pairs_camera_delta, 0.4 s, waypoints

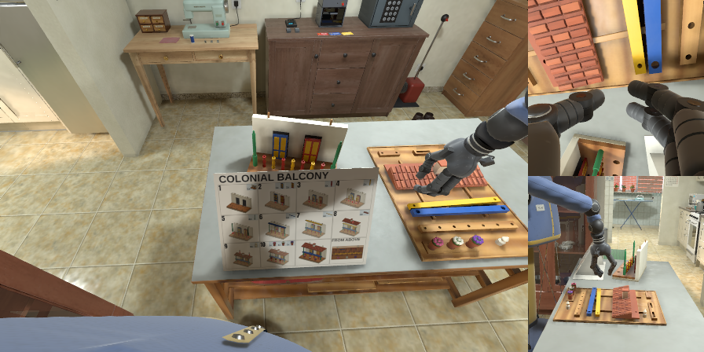R 508 16 744, -15 50 85, -22 83 -52, 27, tips 0 -26 176, 15 24 178, -15 25 178. Base. Camera 1481, -1 -65 -76

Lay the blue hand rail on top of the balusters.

position x=+144 y=+61 z=-1 rotation rx=-6.1 ry=-1.0 rz=-17.5 thumb thumb_x=+0 thumb_y=+0 thumb_z=+0 index index_x=+0 index_y=-1 index_z=+0 middle middle_x=+0 middle_y=+0 middle_z=+0 | base forward=+0 left=+0 turn_left=+0.0
